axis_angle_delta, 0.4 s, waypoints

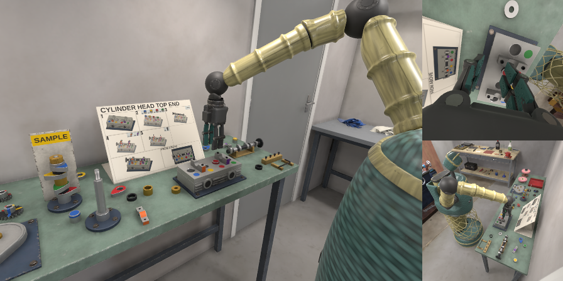R 722 -124 133, 0 1 -100, -100 3 0, 44. Base. Camera 90 432 456, 71 -61 -35, -64 -77 5

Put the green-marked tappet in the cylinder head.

position: 11.4 -8.4 -2.1; rotation: -0.72 -0.69 0.07 0.2
base: 0.0 0.0 0.0
